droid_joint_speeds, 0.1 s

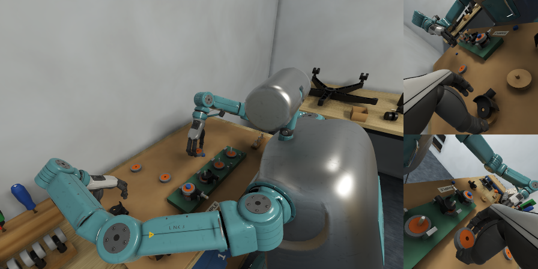R joints 100 24 -59 96 99 -84 -28, 535 -20 104, 0 0 -100, -14 99 0, 44, tips 15 16 124, 21 76 125, 4 75 125. L joints 102 44 -56 53 106 -105 -84, 631 346 69, 0 0 -100, 13 99 0, 66, tips 15 -6 125, 21 -87 125, 4 -88 125. Torso joints 72. Base. Camera 79 534 630, 52 -67 -53, -81 -59 -4

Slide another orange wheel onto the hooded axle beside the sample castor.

[0.01, -0.38, -0.05, 0.22, 0.09, -0.06, -0.02, 0.70, 0.000, 0.000, 0.000, 0.000, 0.000, 0.000, 0.000, 0.000, 0.000, 0.00, 0.00, 0.00, 0.01, 0.00, 0.00, 0.00, 0.31, 0.000, 0.000, 0.000, 0.000, 0.000, 0.000, 0.000, 0.000, 0.000, 0.000, 0.000, 0.000, 0.00]
